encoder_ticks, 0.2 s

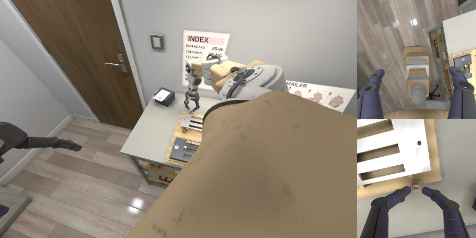R joints 50 60 -70 30 -66 3 58, 290 -653 59, 0 0 -100, 100 -2 0, 21, tips 0 -19 146, 0 19 146. L joints 132 -12 -108 80 -70 45 -87, 347 -2 409, 0 0 -100, 0 -100 0, 126, tips 0 75 146, 0 -74 147. Torso joints 651. Base. Head -60 50. Camera 54 -71 696, 32 -56 -77, -87 -50 0
2619,2736,1257,2393,1296,2088,2708,21,0,-19,146,0,19,146,3546,1914,818,2956,1251,2555,1058,126,0,75,146,0,-74,147,651,0,0,2048,1365,2616

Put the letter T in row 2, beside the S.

2632,2692,1217,2304,1313,2127,2677,21,0,-19,146,0,19,146,3544,1914,818,2957,1251,2553,1059,126,0,75,146,0,-74,147,652,0,0,2048,1367,2616
